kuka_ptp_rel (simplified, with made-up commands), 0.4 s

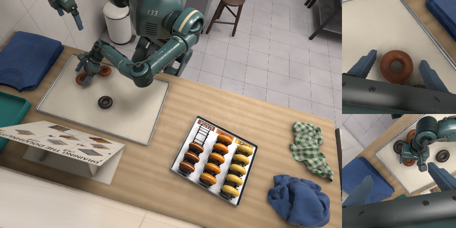R joints 140 42 -109 104 -51 97 -121, 377 -176 1107, 0 0 -100, 0 100 0, 110. L joints 85 -1 -106 98 34 -72 -86, 468 -136 829, 68 -26 -68, -35 -94 1, 86. Torso joints 307. Base. Camera 701 555 1738, -37 -19 -91, -62 78 9

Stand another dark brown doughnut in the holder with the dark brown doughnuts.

L: PTP_REL {A1 -2.38, A2 -0.53, A3 -1.95, A4 -1.98, A5 -2.63, A6 1.53, A7 0.99}
L: GRIP(70.1)
